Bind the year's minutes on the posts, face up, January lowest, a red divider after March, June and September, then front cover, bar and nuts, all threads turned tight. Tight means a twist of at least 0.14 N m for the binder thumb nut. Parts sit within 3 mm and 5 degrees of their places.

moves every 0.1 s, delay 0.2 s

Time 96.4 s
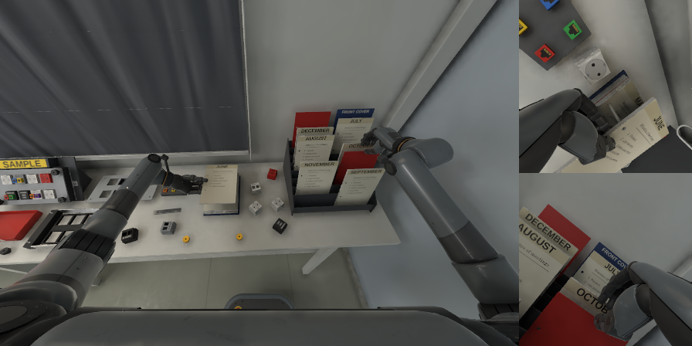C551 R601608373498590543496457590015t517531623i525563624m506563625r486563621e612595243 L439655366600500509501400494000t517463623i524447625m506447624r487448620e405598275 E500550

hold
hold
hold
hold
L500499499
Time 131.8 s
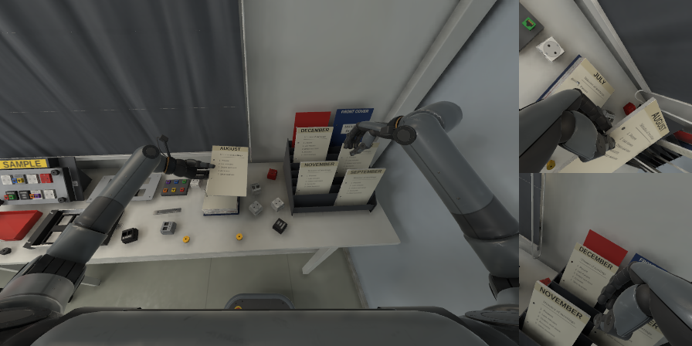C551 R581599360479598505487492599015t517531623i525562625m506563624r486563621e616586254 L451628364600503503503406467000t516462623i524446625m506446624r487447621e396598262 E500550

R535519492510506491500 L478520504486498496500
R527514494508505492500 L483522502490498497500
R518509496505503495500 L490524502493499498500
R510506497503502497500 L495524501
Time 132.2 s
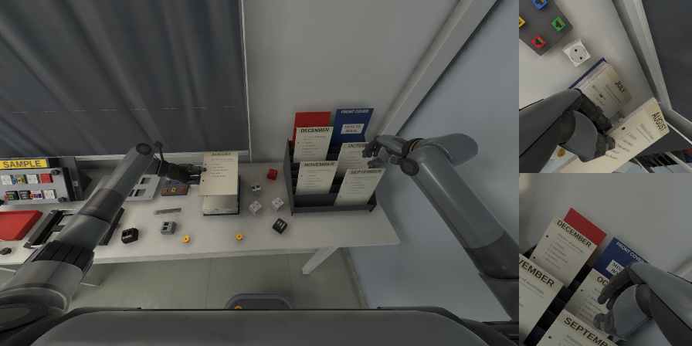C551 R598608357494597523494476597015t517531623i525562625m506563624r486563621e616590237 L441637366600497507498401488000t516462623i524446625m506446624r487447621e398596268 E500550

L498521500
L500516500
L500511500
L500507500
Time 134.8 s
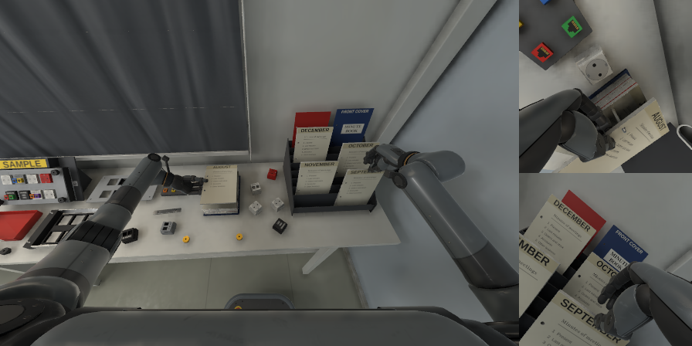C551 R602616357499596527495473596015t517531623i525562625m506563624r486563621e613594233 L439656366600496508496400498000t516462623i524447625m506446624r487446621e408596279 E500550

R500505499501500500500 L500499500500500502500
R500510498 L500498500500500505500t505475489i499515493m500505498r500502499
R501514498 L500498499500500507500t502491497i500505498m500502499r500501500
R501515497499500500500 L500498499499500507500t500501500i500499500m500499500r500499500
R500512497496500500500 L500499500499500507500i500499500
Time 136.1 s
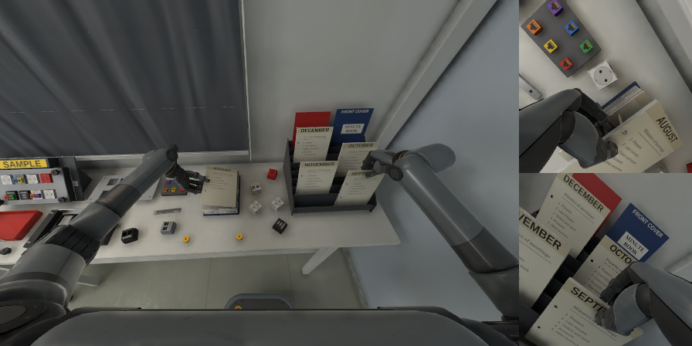C551 R602624355500600505495495600004t517536624i524556625m506556625r487557621e616591240 L438657366589545505545411502018t517473624i525438625m506438624r486438621e399592275 E500550

R500500501t503528489i499487494m500494497r500497499 L492511499499500509500t501491499
R499495502t505534484i499482491m500492496r500495498 L492511498t502486499
R499489504498500500500m500491496r500495498 L492508498t502481498
R498479506497500500500i498480490r500494498 L490502498t503476497
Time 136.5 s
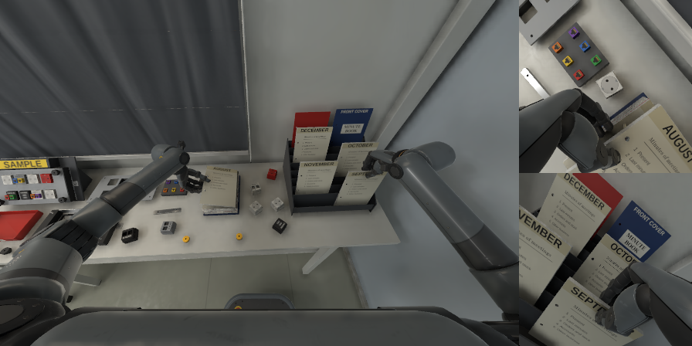C551 R602624355500600504495496600001t517537623i524554625m506555624r487555621e615590241 L435658367576564504564423502029t516483624i525437625m506438625r486437621e398590277 E500550

R497470508496500499500 L488497498t503475496i500498500m500498500r500498500
R497459509496500499500 L489493498499500498500t503477495
R498452509496500500500 L495487500500500494500t499500500
R499449508497500500500 L498480499501500488500t498508502
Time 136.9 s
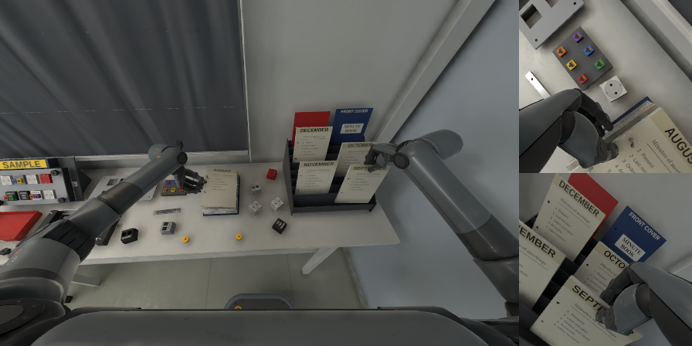C551 R602616356500600500495500600000t517538623i524554625m506554624r487554621e617587245 L432658366576565503565424503014t518467623i525437625m506437625r486437621e397589276 E500550

R501448508 L499473500501500482500t498509502
R501447508499500500500 L498468500502501479500t499506501
R498447509 L499466499503502478500
R493451509498500501500 L505467499506505480500
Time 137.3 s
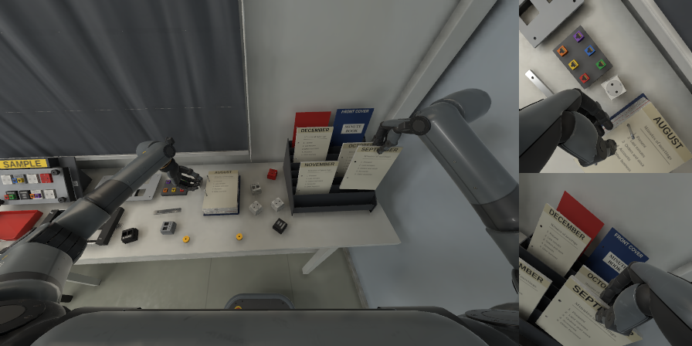C551 R602595360501600496495504600000t517538623i524554625m506554624r487553621e620578255 L431649366586551504551414502016t517468623i525435625m506436625r486435621e395588274 E500550

R488457508497500501500 L512470498510508484500
R478470507497500502500 L520474497515509490500
R468483505496501503500 L525477497518510494500
R457494503495501504500 L528477496520510496500
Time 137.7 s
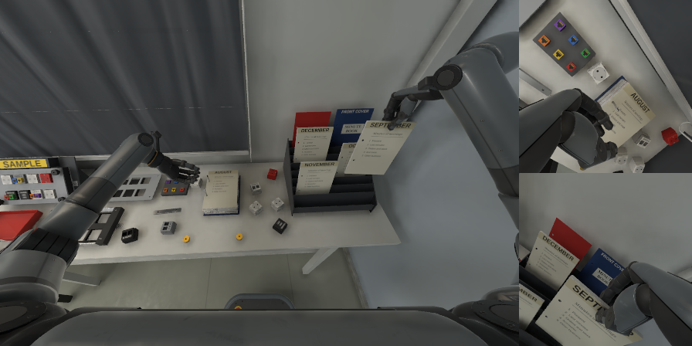C551 R599574363500600493495507600000t517538623i524554625m506554624r487553621e620569266 L435634365597525501525404491019t516471623i525435625m506436625r486435621e393588271 E500550

R449500502495501504500 L529478496520510497500
R446503502494501505500 L529478496521508497500
R446504503494500505500 L530477496522507498500e499506487
R447504503494500505500 L531476495522505499500e499506487
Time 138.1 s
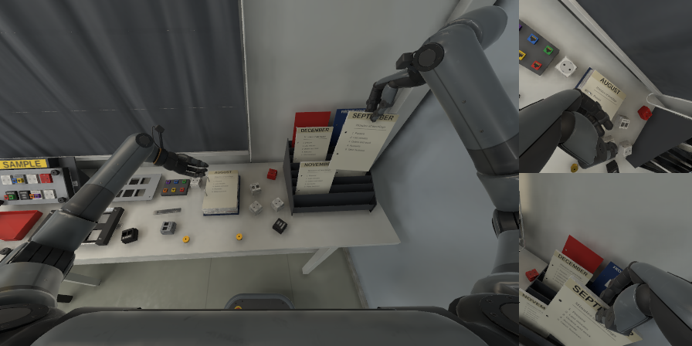C551 R581570365494599486496514599000t517538623i524554625m506554624r487553621e614567276 L446624363598519492515409461019t516471624i525435625m506436625r486435621e392591266 E500550

R448503502494501505500 L531476494522503499500e500508486
R447503501494501505500 L531476494522502500500
R446503502495501505500e480495521 L530477494521501501500
R445503502494501505500e481490520 L528479494520500501500
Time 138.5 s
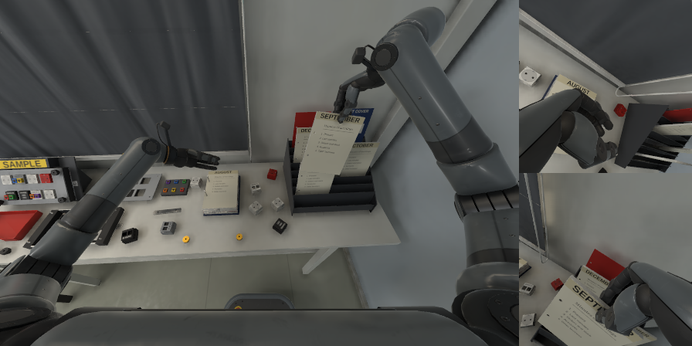C551 R558572366487596477495523597000t517538623i524554625m506554624r487552621e606568287 L460614361597521491509427432019t516471624i525435625m506436625r486435621e392594260 E500550

R447503502494501505500e477492521 L523482495517499502500
R449506502495501505500 L516487497512499502500
R451509502495500505500 L510492498507500500500
R454517502495500504500 L505497499503500500500
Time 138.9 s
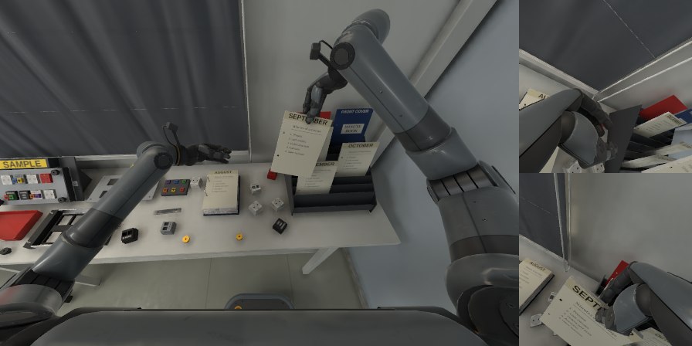C551 R534573366480593469495531595000t517538623i524554625m506553624r487552621e596565297 L471605360597526497510450414019t516471624i525435625m506436625r486435621e393598256 E500550

R459524502495501504500 L501499500501500500500
R468528501496501503500
R475528500498501503500
R484522500499500502500
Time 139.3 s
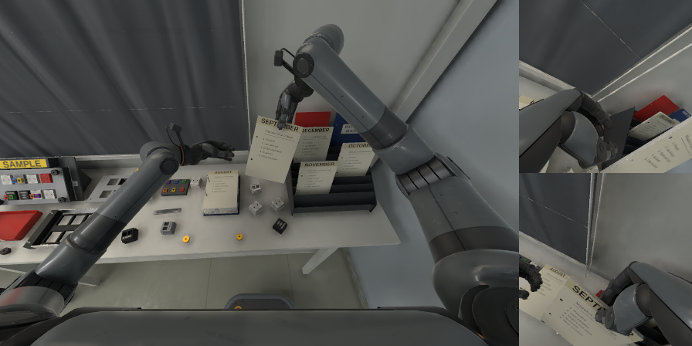C551 R514580367475589462494538592000t517537623i524554625m506553624r487552621e585568302 L474603359596526499511456411019t516471624i525435625m506436625r486435621e394599255 E500550

R491514500499500501500
R496506500
hold
hold
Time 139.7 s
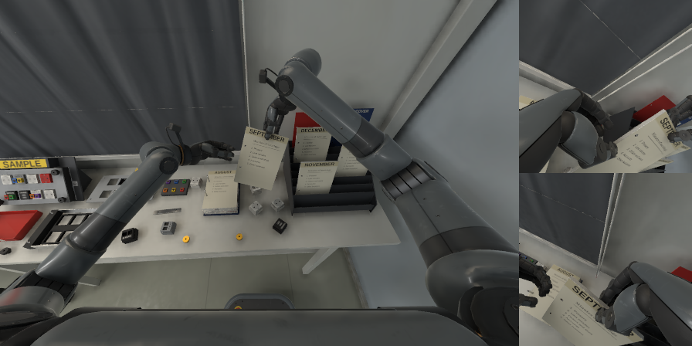C551 R506590367473587459493540591000t517537623i524554625m506553624r487552621e580572303 L474603359597526499511456411019t516471624i525435625m506436625r486435621e394599255 E500550

hold
R500499500
L501500500
L504501502501502500500
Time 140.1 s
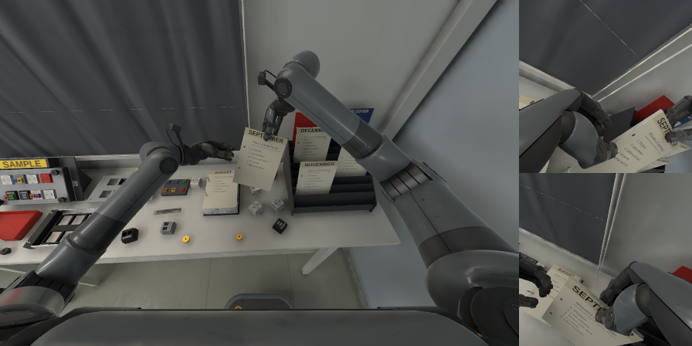C551 R506590367472587459493540591000t517537623i524554625m506553624r487552621e580573303 L474603359597526499511456411019t516471624i525435625m506436625r486435621e394599255 E500550

L509502504501503501500
L515504503501504501500
L518505502t501497500i500503500m500503500r500503500
L517504500500502500500t501495500i499506500m500505500r500505500
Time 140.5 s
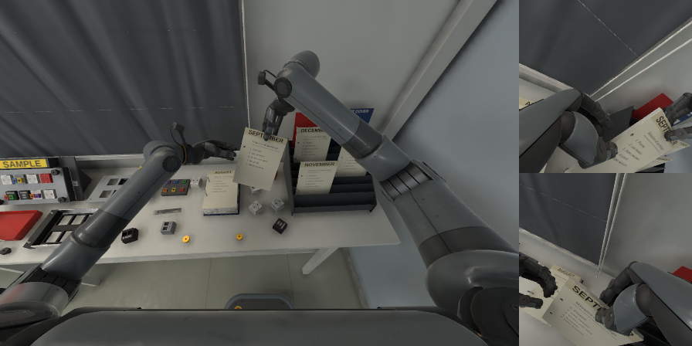C551 R506590367472587460493540591000t517537623i524554625m506553624r487552621e580573303 L477604360596527496508457410019t516471624i525435625m506436625r486435621e395599257 E500550

L514503498t500495500m500505500
L507501498t500496500i499506500m500505500r500505500
L502500499t500496500i499506500m500505500r500505500
Lt500496500i499506500m500505500r500505500
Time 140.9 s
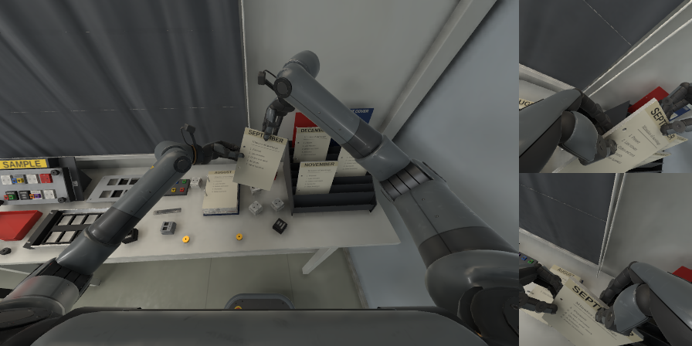C551 R505590367472587459493540591000t517537623i524554625m506553624r487552621e580573303 L483606360596527493506457410009t517466624i525441625m506441625r486440621e398600260 E500550

Rt503525490i499485494m500494497 Lt500496500i500505499m500506500r500505500
Rt501509497i500495498m500498499r500499500 Lt501494498i500505498m500502499r501507500
Rt500499500i500501500m500501500r500501500 Lt502481492i499511495m500504497
Rt500499500i500501500r500502500 Lt504469485i499516492m500506495r500505498
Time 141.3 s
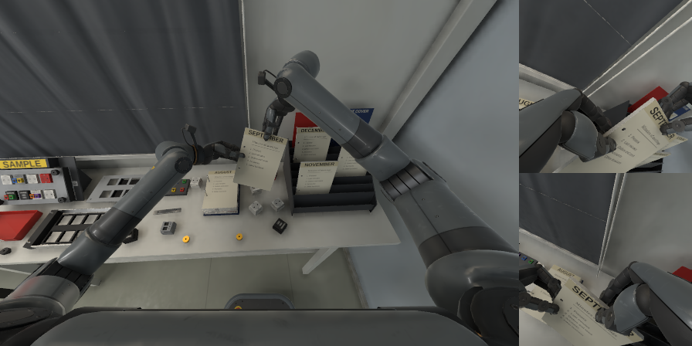C551 R506590367472587459493540591000t517537623i524554625m506553624r487552621e580573303 L484606360596527493506457410003t517465624i524446625m506446625r487446621e398600261 E500550

Rt500499500i500501500m500502500r500502500 Lt505467484i499517492m500507496r501507497
Rt500498500i500502500m500502500r500503500 Li499518491m500508496
Rt500495500i501507500m500506500r499507500
Rt500496500i501507499m500506500r499508500
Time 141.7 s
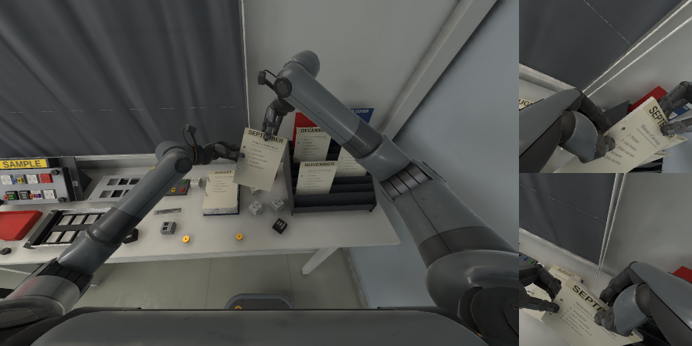C551 R506590367472587459493540591005t517535624i524557625m506556624r487554621e580573303 L484606360596527493506457410000t516463623i524447624m506446624r487447622e398600261 E500550

hold
Ri500501500m500503501
Ri500499500
R501497501
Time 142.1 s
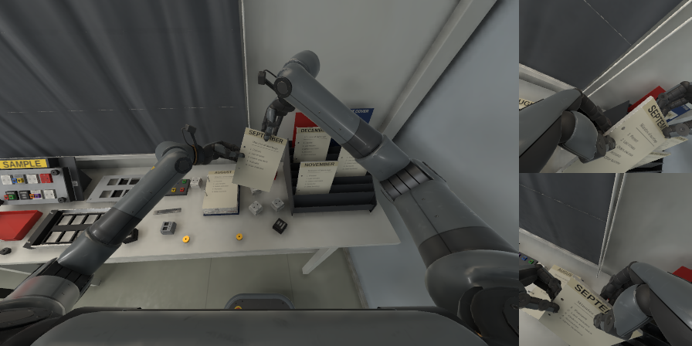C551 R506590367472587459493540591016t517531624i525564625m506562624r486562621e580573303 L484606360596527493506457410000t517463623i524447624m506447624r487449622e398600260 E500550

R503493503m500499500
R506487507501500500500
R510483511502499501500i500498500 L500500500
R515483516505498501500 L497502500498499499500
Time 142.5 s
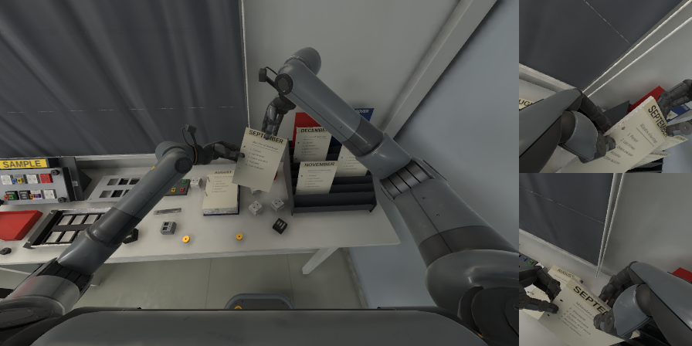C551 R506588368472587459493540591016t517531624i525564625m506563625r486563621e580572303 L484606360596527493506457410000t517463623i524447624m506447624r487449622e398600260 E500550

R520487519509496500500i500499500 L494504501496499499500m500506497
R526492521513495500500 L488508502492498498500
R529497522516495501500i500501500 L483511502489497497500
R532499523517496501500 L478515502485496496500
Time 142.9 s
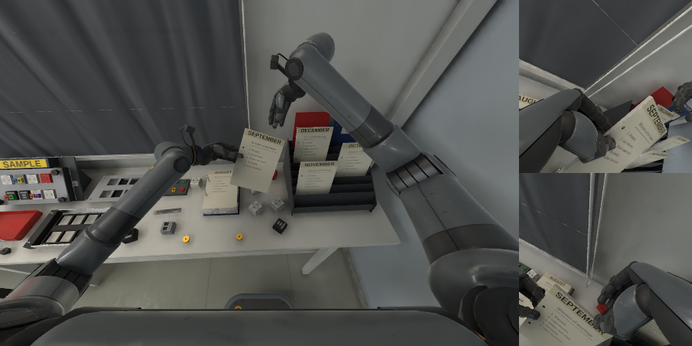C551 R514582376473591467489531594015t517531624i525562625m506562625r486563621e582568304 L482607360596526493507454412000t517463623i524446625m506447623r487450621e398600260 E500550

R532500523517497500500 L475517503483496495500
R530500522517499499500 L474518503483496495500
R528501521517501498500 L474518504483496495500
R528501521517502497500 L475518503482496495500
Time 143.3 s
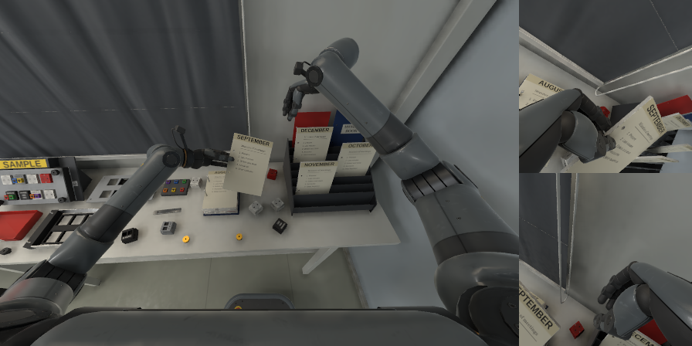C551 R527581387474596489483507598016t517531624i525563625m506562625r486563621e590570299 L472614362598518494508434425000t517463623i524446625m506447623r487450621e396599260 E500550

R528501520516504497500 L475517503483496495500
R528502520516505496500 L474518503483496495500t505468484m500505498
R526502519516506494500 L474518503483496495500
R525502519516507493500e508505491 L474518503482496495500
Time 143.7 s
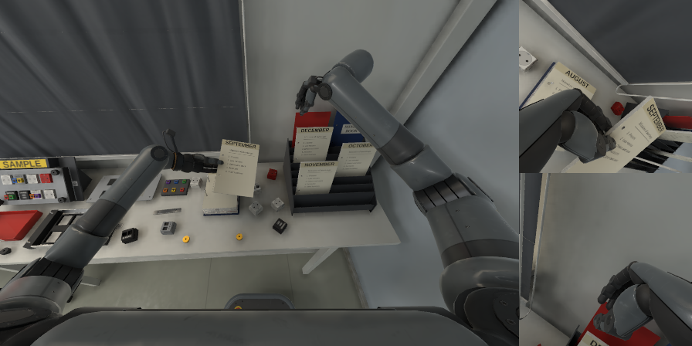C551 R539582397479597514486483598016t517531624i525563625m506562625r486563621e596573294 L461621363599510497506417445000t517463623i524446625m506447623r487450621e395598260 E500550

R523502518515507494500 L474518503482496495500
R521502516513507494500 L475518503483497496500
R518502513511506495500 L476517503483497496500
R512502509508504496500 L477518502484496496500
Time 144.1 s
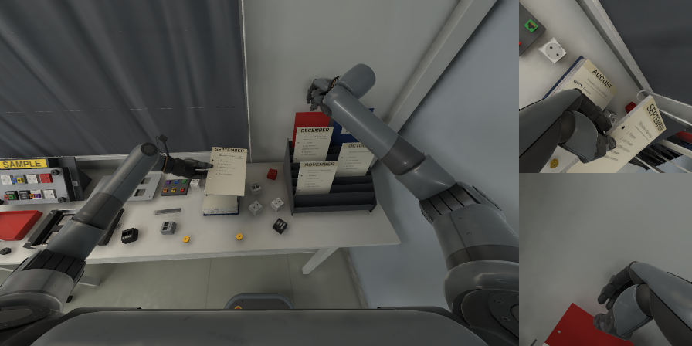C551 R550582406490592537493462592016t517531624i525563625m506562625r486563621e599576290 L449629365600502502502405469000t517463623i524446625m506447624r487450621e396596264 E500550

R507502505505503497500 L480520502486496496500
R503500502 L486522501490498497500
L491523501494499498500r500506497
L495523500497499499500
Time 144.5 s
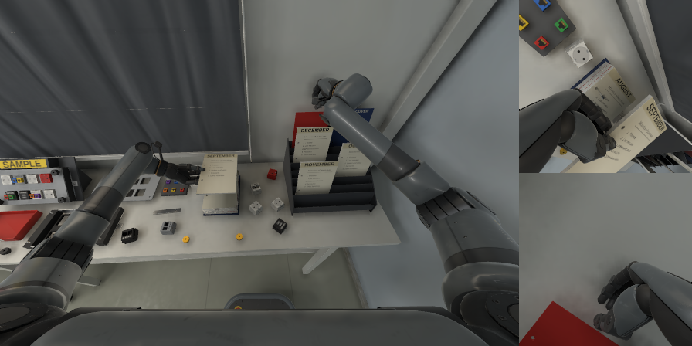C551 R555583410498588547496453588016t517531624i525563625m506562625r486563621e598579289 L440637366600497507497400491000t517463623i524446625m506447624r487450621e397595269 E500550

L499521500
L500516499
L501511500
L500505500
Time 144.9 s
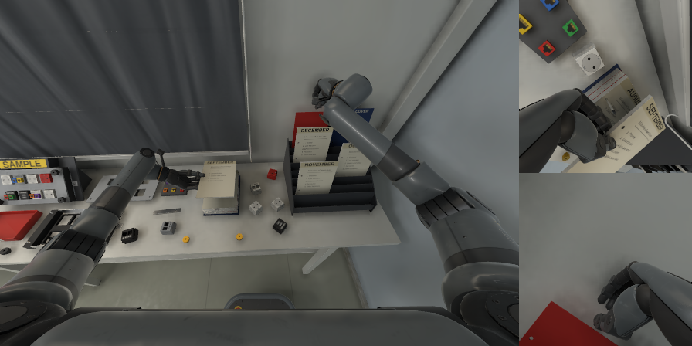C551 R555583410498588547496453588016t517531624i525563625m506562625r486563621e598579289 L438647366600496508496400495000t517463623i524446625m506447624r487450621e402595274 E500550

hold
L500500500
hold
hold
